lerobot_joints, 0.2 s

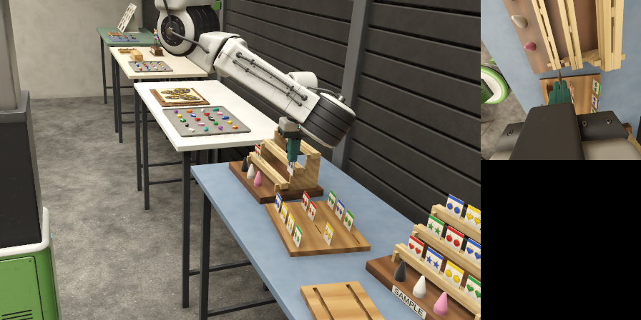R joints 51 67 -111 135 59 -88 2, 683 100 154, 1 7 -100, 100 -7 0, 1. Torso joints 590. Base. Camera 50 -1043 671, 35 86 -38, 93 -36 5
{"j1.pos": 51.1, "j2.pos": 67.3, "j3.pos": -111.1, "j4.pos": 134.6, "j5.pos": 59.3, "j6.pos": -88.0, "j7.pos": 1.5, "grip.pos": 1, "t1.pos": 589.8, "forward.pos": 0.0, "left.pos": 0.0, "turn_left.pos": 0.0}

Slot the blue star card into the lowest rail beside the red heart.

{"j1.pos": 42.9, "j2.pos": 64.7, "j3.pos": -108.8, "j4.pos": 132.1, "j5.pos": 59.1, "j6.pos": -89.3, "j7.pos": 5.7, "grip.pos": 0, "t1.pos": 589.8, "forward.pos": 0.0, "left.pos": 0.0, "turn_left.pos": 0.0}
